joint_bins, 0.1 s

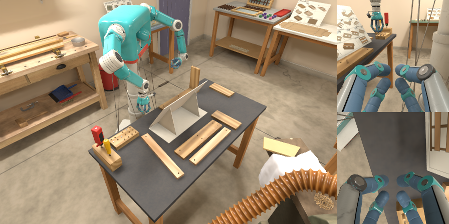R joints 55 84 -109 125 -130 45 -24, 239 -413 97, 0 -3 -100, 8 -100 3, 20, tips 0 -17 123, 16 0 123, 0 16 123, -16 0 123. L joints 56 41 -131 63 -150 -85 -30, 299 206 127, -28 -96 1, -69 20 70, 14, tips 0 14 123, 14 0 123, 0 -14 123, -13 0 123. Torso joints 595. Base. Camera 656 -1450 1033, -18 74 -65, 97 24 1

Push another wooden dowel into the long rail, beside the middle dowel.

126 141 123 125 132 116 106 40 128 128 128 128 128 128 128 128 128 128 128 128 128 128 128 128 128 128 128 30 128 128 128 128 128 128 128 128 128 128 128 128 128 128 128 128
